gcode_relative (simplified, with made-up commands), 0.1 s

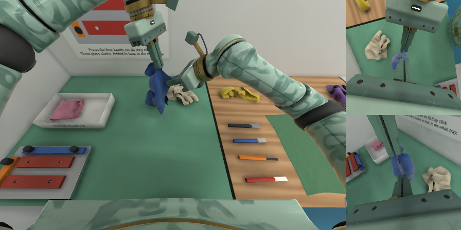R 505 6 1016, 36 69 -63, 88 -47 0, 2. L 525 46 1077, -13 -24 -96, -88 48 0, 2. Base. Head 0 55. Camera 168 0 1290, 57 0 -82, 0 -100 0

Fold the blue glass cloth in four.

T1 G91 G1 X0.7 Y1.9 Z-2.6 A0.0 B0.0 C0.0 S2.9
T2 G91 G1 X0.0 Y0.0 Z0.0 A0.0 B0.0 C0.0 S5.7
